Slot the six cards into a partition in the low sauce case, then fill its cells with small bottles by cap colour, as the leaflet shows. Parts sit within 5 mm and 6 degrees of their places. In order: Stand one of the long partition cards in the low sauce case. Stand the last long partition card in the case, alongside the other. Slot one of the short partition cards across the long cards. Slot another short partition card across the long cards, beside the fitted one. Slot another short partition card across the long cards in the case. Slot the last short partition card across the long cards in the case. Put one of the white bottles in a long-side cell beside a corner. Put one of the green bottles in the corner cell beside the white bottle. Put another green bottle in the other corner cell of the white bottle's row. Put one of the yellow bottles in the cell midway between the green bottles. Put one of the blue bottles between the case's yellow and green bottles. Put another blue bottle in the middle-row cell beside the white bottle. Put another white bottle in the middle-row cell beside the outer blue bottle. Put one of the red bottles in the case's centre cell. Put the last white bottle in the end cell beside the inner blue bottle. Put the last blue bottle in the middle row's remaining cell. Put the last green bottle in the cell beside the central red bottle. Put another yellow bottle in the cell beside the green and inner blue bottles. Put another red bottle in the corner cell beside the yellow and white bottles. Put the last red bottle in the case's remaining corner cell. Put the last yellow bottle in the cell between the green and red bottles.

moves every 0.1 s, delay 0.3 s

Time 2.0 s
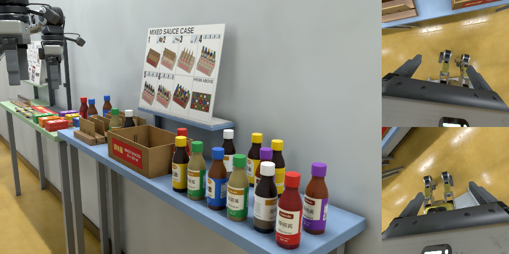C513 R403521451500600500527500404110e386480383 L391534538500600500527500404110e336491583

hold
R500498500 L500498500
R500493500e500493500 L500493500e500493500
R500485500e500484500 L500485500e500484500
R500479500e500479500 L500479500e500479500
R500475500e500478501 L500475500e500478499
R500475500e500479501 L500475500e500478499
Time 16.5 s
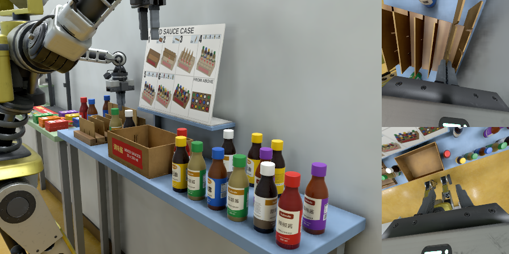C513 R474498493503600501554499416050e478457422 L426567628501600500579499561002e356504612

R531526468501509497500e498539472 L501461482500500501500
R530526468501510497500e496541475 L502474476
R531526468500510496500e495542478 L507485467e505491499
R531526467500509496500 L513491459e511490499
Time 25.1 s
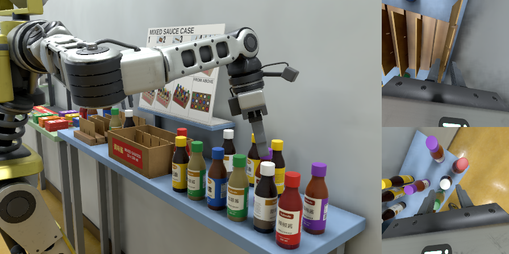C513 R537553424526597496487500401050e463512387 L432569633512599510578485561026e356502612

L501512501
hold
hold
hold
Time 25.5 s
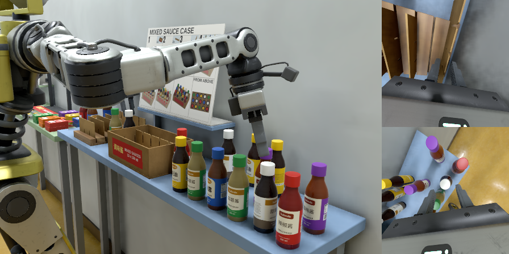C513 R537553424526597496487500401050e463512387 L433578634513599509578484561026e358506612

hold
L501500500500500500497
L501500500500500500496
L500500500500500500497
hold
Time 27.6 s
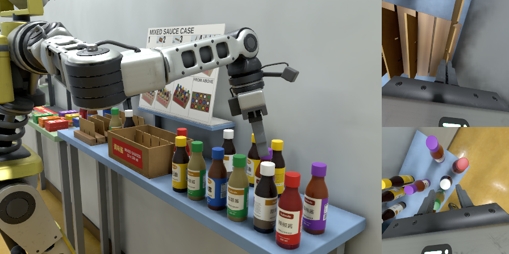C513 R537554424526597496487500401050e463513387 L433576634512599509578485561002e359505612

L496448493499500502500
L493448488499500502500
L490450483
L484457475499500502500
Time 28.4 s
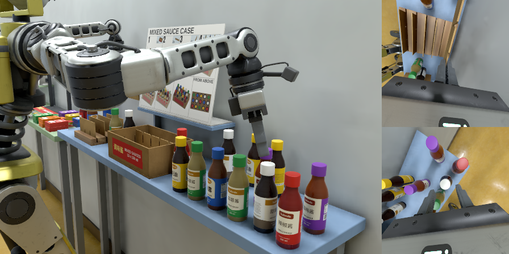C513 R537553424526597496487500401050e464513387 L427536624510599508578487561002e351492611

L496501446498500502500
L507501445
L515500446498500502500
L521500448e539486500
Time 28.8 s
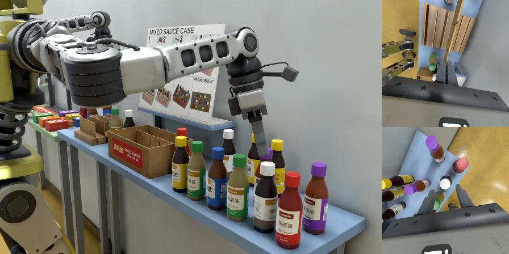C513 R537553424526597496487500401050e463512387 L419532603508599506579490561002e344490610

L526500451498500501500e544485497
L530499453498500501500e550486493
L532499454
L533500455499500501500
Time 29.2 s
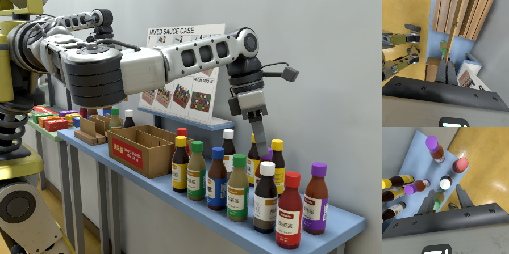C513 R537553424526597496487500401050e463512387 L426532580506600505579492561002e356486610

L533502456499500501500
L533504456498500501500
L532508457
L531514458499500500500e543500472
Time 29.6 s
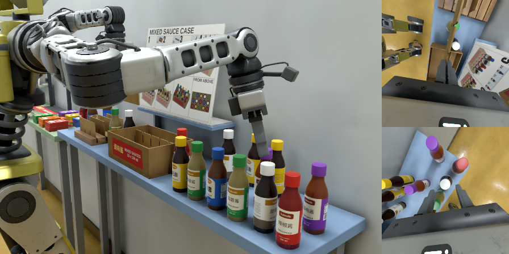C513 R537553424526597496487500401050e463512387 L439531560503600503579495561002e379480605

L530521461499500501500e540505472
L525531468e534513476
L519539476499500500500
L511536486499500500500
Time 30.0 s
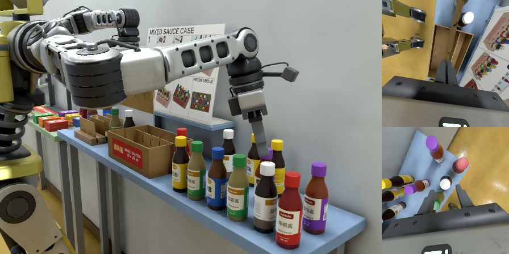C513 R537553424526597496487500401050e463512387 L453536541502600502579498561002e400479594

L505527494499500500500
L501514499
hold
L500500501
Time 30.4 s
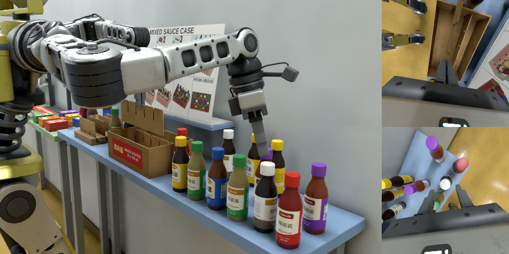C513 R537553424526597496487500401050e463512387 L460551531500600501579499562002e412486585

hold
L500501501500500500490
L500506500
L500512499
L500516499
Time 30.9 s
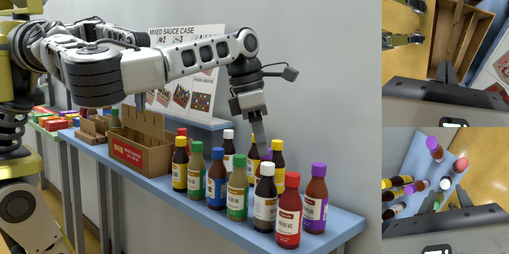C513 R537553424526597496487500401050e463512387 L460553531501600500579499562002e412488585

L500519500
L500520500
L500519500
L500519500
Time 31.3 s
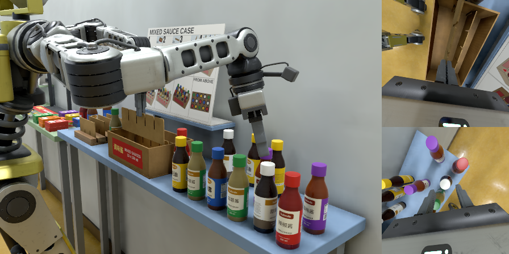C513 R537553424526597496487500401050e463512387 L460558531500600500579499562002e413491585

L500519500
L500520500
L500519500
L500518500
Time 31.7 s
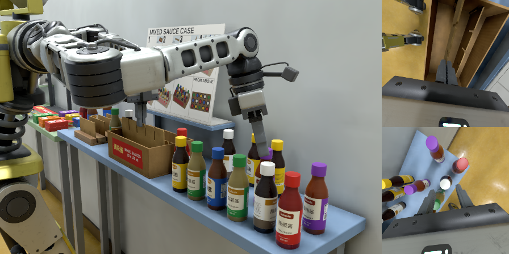C513 R537553424526597496487500401050e463512387 L460566531501600500579499562002e414495584

L500516500
L500513500
L500509500
L500504500
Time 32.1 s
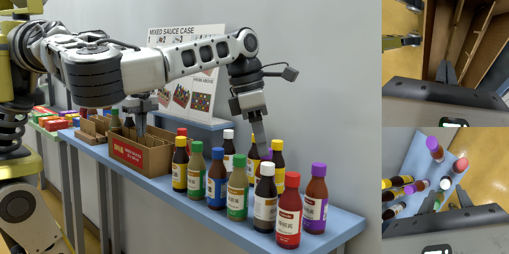C513 R537553424526597496487500401050e463512387 L460575531500600500579499562002e415500584

hold
L500500500
hold
L500500500500500501518
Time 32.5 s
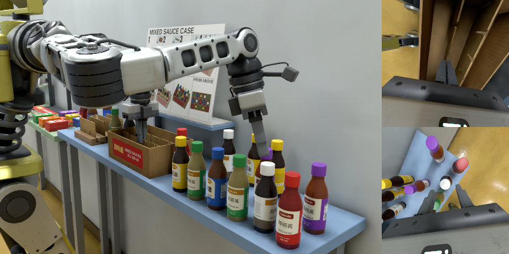C513 R537553424526597496487500401050e463512387 L460579531501600500579499562002e415502583

hold
hold
hold
L500498500
L500488500
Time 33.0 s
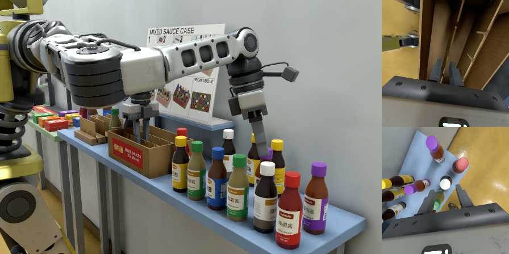C513 R537553424526597496487500401050e463512387 L460579531500600500579500562020e415502583

L499476501
L495463504
L490456508500500500506
L481459516
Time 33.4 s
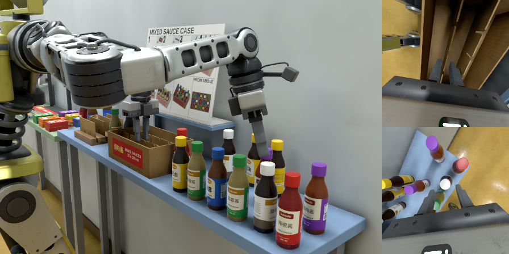C513 R537553424526597496487500401050e463512387 L460575531500600500579500562020e415501584

L472468523e470477524
L465479528
L461488530
L460495532
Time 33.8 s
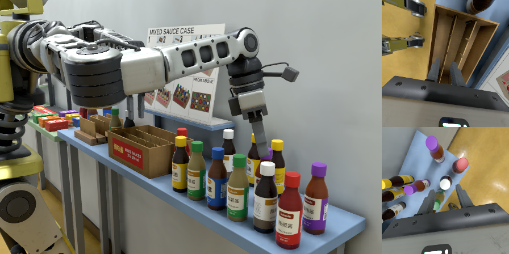C513 R537553424526597496487500401050e463512387 L454558536500600500579500562026e409492589

L460499534
L460500535
L461500536
L463501537e444504513
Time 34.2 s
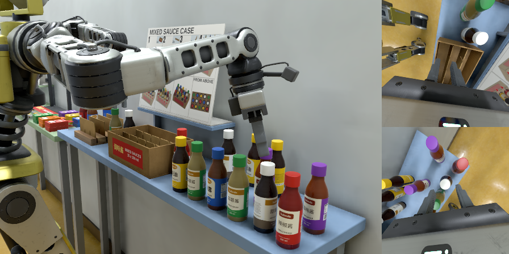C513 R537553424526597496487500401050e463513387 L437553550501600500579500562026e392487601

L465501538e441504509
L466500540e440508504
L467500541e442510499
L469500542
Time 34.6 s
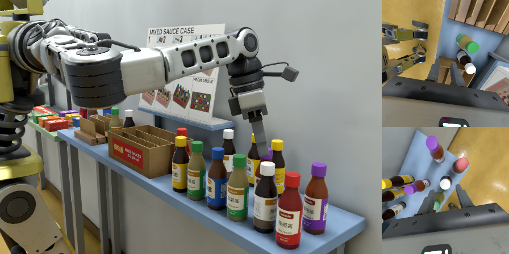C513 R537553424526597497487500401050e463513387 L421553566500600500579500562026e368489610

L470502542
L471506542
L473512541
L477521535500500500500
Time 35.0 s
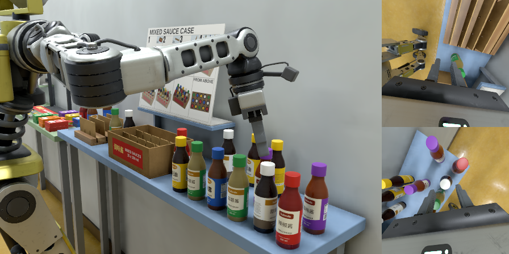C513 R537553424526597496487500401050e463512387 L407553584500600500579500561026e342493610

L482528527
L489528516
L496522507
L499512502
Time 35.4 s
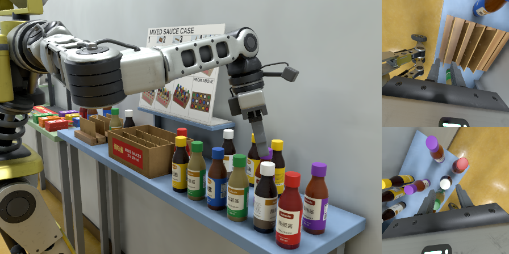C513 R537553424526597496487500401050e463512387 L396560601500600500579500562026e325499605

L500504500
hold
hold
L501508501
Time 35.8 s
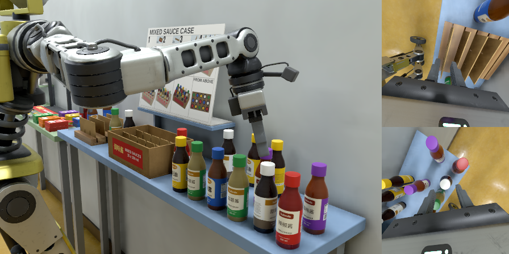C513 R537553424526597496487500401050e463512387 L394568604500600500579500561026e323501604

L502517501
L501521501
L501520501
L500518500
L500515500
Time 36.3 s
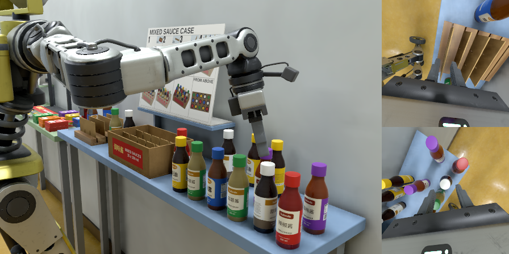C513 R537553424526597496487500401050e463512387 L395571604500600500579500562026e324502604

L500508500
hold
L500500500
hold
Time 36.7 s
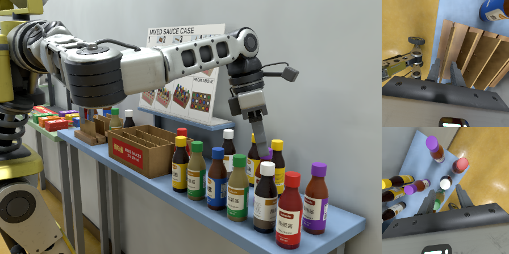C513 R537553424526597496487500401050e463512387 L395579604500600500579500561026e326503605

L500500500500500500474
hold
hold
hold
L500498500
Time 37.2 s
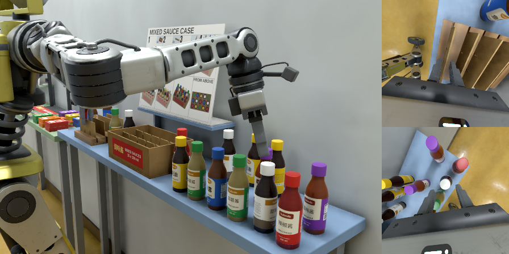C513 R537553424526597496487500401050e463512387 L395580604500600500579500561005e326503605

L500490500
L500480500500501500500
L501469499500505500500
L502460499500509500500
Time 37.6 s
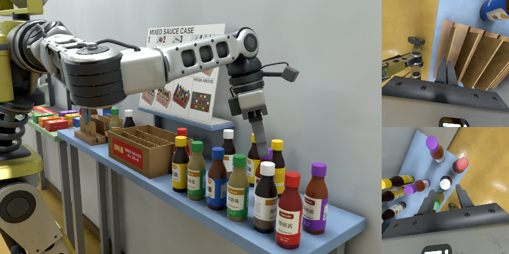C513 R537553424526597496487500401050e463512387 L395580604500600500579500561002e326503605

L504453496500513501500
L506450493500515501500e505488501
L511451489500516500500e511485504
L516453484500516500500
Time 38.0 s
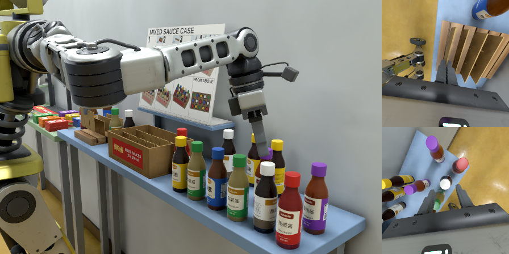C513 R537553424526597496487500401050e463512387 L395567604501600500583499556002e324501604

L522459478500516501500
L528465473500516501500
L533474468499516500500
L535483465499515500500e545478506
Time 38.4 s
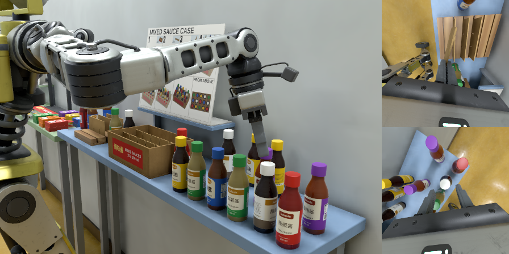C513 R537553424526597496487500401050e463512387 L400545599501600501594499535002e328495606

L537492463500515500500e548481504
L538497463500516499500e551484500
L538502462499516499500e551489497
L538505462499515500500e553491493
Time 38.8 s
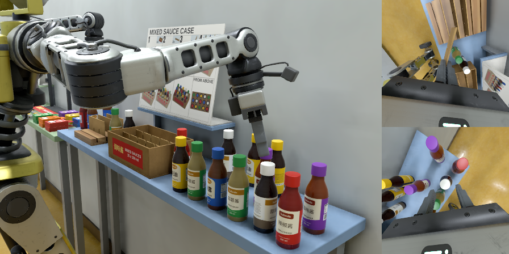C513 R537553424526597496487500401050e463512387 L413533586500600500599500511002e346486609

L538506462500516500500e553493489
L538505463500516499500e551495485
L537505463499515499500e549498482
L538505463499515499500
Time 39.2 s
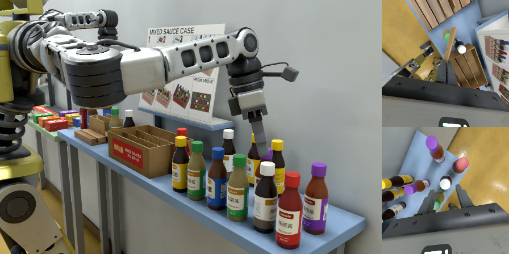C513 R537553424526597496487500401050e463512387 L429534569499600500599501488002e369480607

L538506463500516500500
L538506463500516500500
L538507463500516499500
L537509463500516499500
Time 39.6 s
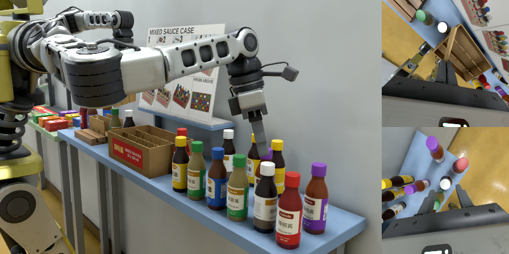C513 R537553424526597496487500401050e463512387 L446536552500600500594500465002e391479599

L537513464500516499500
L536517466500515499500
L532524469500515499500
L528529474500515499500
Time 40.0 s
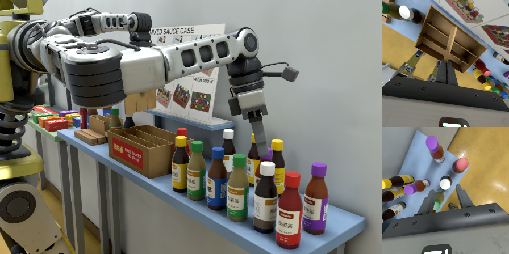C513 R537553424526597496487500401050e463512387 L462539535499600500582501443002e410482585

L518528484500512499500
L509524494500508499500
L503514500
hold
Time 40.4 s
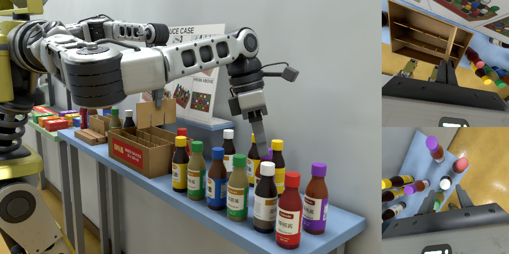C513 R537553424526597496487500401050e463512387 L476549521499600500567501426002e423489569

L500500501500500500500
hold
L500501500
L500506500
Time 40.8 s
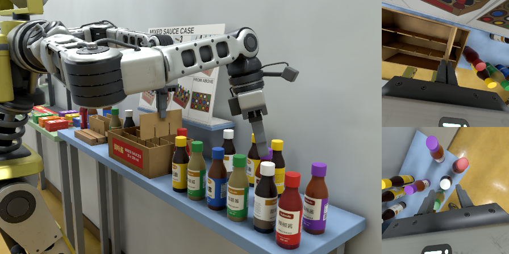C513 R537553424526597496487500401050e463512387 L478555519500600500561500421002e424493567

L500512500
L500516500e502506498
L500518500e502507498
L500519500e501507499
L500520500
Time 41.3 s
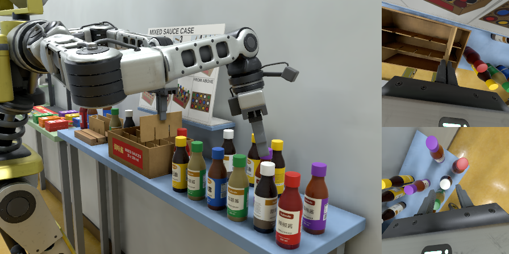C513 R537553424526597496487500401050e463512387 L478558519500600500561500421002e424494567

L500520500
L500519500
L500519501
L500519501
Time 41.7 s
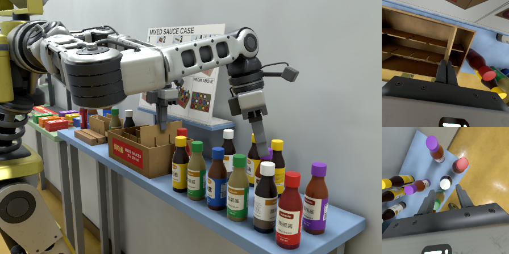C513 R537553424526597496487500401050e463512387 L478566519500600500561500421002e425498566

L500518500
L500516499
L500513500
L500509500
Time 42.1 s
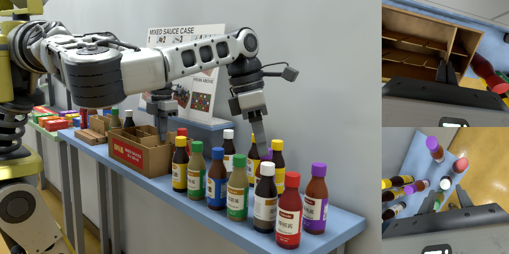C513 R537553424526597496487500401050e463512387 L478575520500600500561500421002e425502566

L500505500
hold
hold
L500501500500500500518
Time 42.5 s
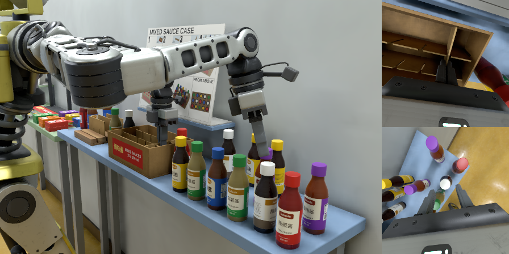C513 R537553424526597496487500401050e463512387 L478580519500600500561500421002e426506565

hold
hold
hold
L500492500
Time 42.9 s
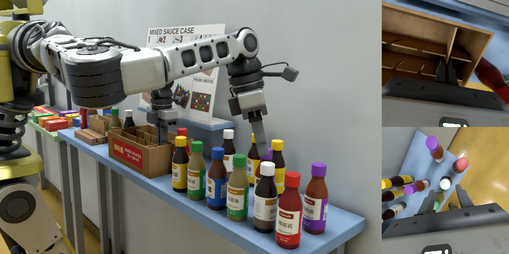C513 R537553424526597496487500401050e463512387 L478581519500600500561500421018e426506565

L500479500500499500500
L497467504500494500500
L491458511500488500500
L483457521500484500506
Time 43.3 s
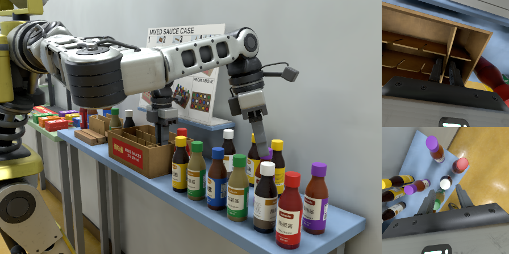C513 R537553424526597496487500401050e463512387 L478578519500600500561500421020e426505565

L475463530500482500500
L470473535500482501500
L467481539500482501500
L465486541500482501500
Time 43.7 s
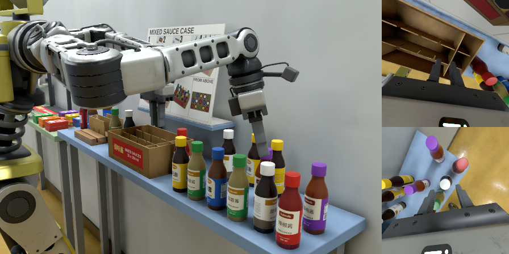C513 R537553424526597496487500401050e463512387 L473561526501600500575500434026e422495573

L464490542500482501500
L464493542500482501500
L464495543500482500500e454493529
L464496543500482500500e452494525
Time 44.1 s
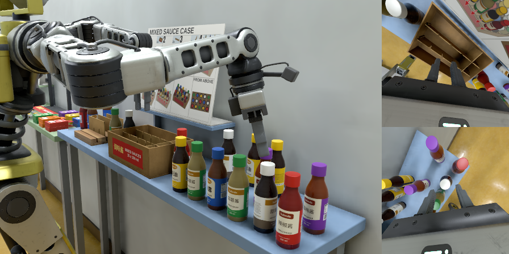C513 R537553424526597496487500401050e463512387 L458553543500600500590500457026e408488589

L464496543500482501500
L464496542500482501500
L464495542500482501500
L464495542500482501500
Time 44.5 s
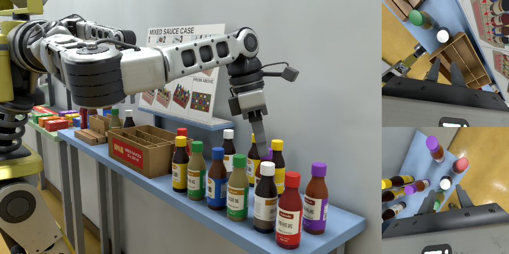C513 R537553424526597496487500401050e463512387 L443550562501600500598499483026e388485603

L465496543500482501500
L465499543501482500500e451505501
L464502542501482500500
L465507541500482500500
